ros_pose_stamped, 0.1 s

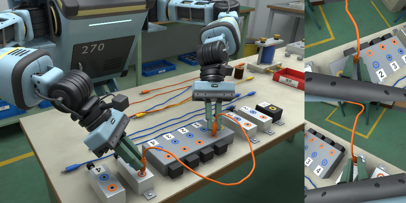R 689 -211 875, 49 45 -74, 68 -74 1, 11. L 673 43 867, 53 -38 -76, -59 -81 0, 12. Base. Camera 1091 -461 1274, -72 51 -47, 57 82 1
right_pose: {position: {x: 0.6886, y: -0.2115, z: 0.8747}, orientation: {x: -0.870, y: -0.340, z: -0.334, w: 0.127}}
right_gripper: {position: 0.0115}
left_pose: {position: {x: 0.6729, y: 0.0427, z: 0.8674}, orientation: {x: 0.892, y: -0.289, z: 0.331, w: 0.106}}
left_gripper: {position: 0.0115}
base: {forward: 0.0000, left: 0.0000, turn_left: 0.000}

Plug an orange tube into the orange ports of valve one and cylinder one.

right_pose: {position: {x: 0.6884, y: -0.2126, z: 0.8594}, orientation: {x: -0.873, y: -0.339, z: -0.327, w: 0.127}}
right_gripper: {position: 0.0000}
left_pose: {position: {x: 0.6721, y: 0.0433, z: 0.8573}, orientation: {x: 0.894, y: -0.290, z: 0.326, w: 0.106}}
left_gripper: {position: 0.0003}
